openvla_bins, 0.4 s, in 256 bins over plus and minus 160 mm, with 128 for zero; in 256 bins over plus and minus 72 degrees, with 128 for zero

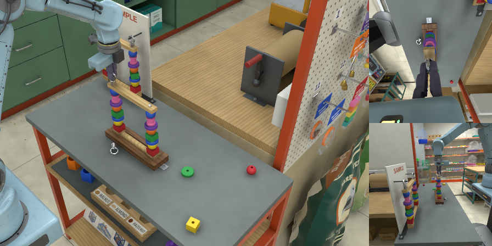R -227 -156 1253, -1 76 65, 54 -54 64, 5. Camera 963, 2 -76 -65

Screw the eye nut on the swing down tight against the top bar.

129 129 127 127 187 179 0
